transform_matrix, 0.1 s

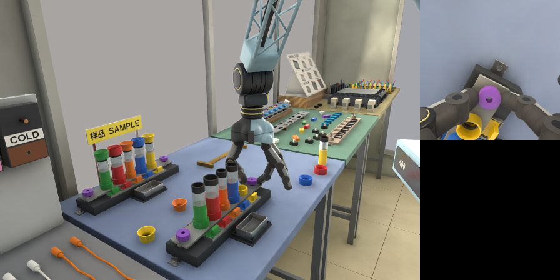R 520 -121 61, 0 0 -100, -100 -8 0, 24, tips 0 -25 175, 30 95 176, 0 22 177, -30 97 176. Base. Camera 428 648 426, 25 -92 -31, -97 -25 -4
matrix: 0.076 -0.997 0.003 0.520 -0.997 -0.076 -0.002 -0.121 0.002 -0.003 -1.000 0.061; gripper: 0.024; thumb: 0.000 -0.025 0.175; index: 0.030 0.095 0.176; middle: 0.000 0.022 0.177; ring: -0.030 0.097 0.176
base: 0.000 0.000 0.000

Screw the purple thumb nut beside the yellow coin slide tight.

matrix: 0.059 -0.998 0.002 0.519 -0.998 -0.059 -0.002 -0.121 0.002 -0.002 -1.000 0.060; gripper: 0.009; thumb: 0.000 -0.012 0.170; index: 0.030 0.094 0.176; middle: 0.000 0.000 0.168
